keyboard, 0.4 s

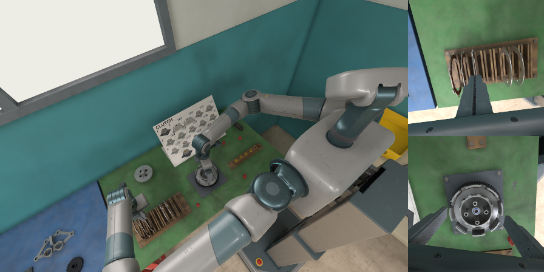R -63 952 480, 0 100 0, 34 -1 -94, 122. L -356 914 229, 0 100 0, 82 0 57, 2. Base. Camera 1065, -6 80 60, 100 8 0

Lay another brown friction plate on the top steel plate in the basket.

R> r66 q6 L> d14 r83 w11 i3 l4 x2
